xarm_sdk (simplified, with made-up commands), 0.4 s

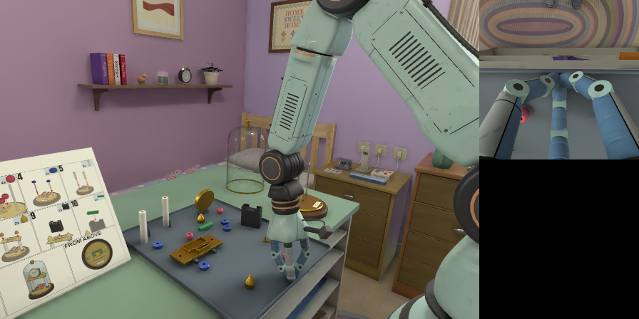R 310 -17 872, -20 -1 -98, 44 89 -10, 0, tips 0 -5 146, 5 5 146, -6 4 147. Base. Camera 11 486 1298, 66 -70 -27, -72 -69 3
arm.set_servo_cartesian([310.2, -16.6, 871.6, -174.3, -9.9, 152.9])
arm.set_gripper_position(0)
arm.move_thumb(0.0, -5.3, 145.7)
arm.move_index(5.1, 4.6, 146.4)
arm.move_middle(-6.0, 4.1, 146.6)
base.move(0.0, 0.0, 0.0)

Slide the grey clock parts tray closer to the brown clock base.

arm.set_servo_cartesian([316.7, -17.6, 890.0, -174.4, -9.8, 152.6])
arm.set_gripper_position(11)
arm.move_thumb(0.0, 2.3, 140.4)
arm.move_index(-6.8, -4.1, 137.4)
arm.move_middle(7.0, -4.0, 137.6)
base.move(0.1, 0.0, 0.0)
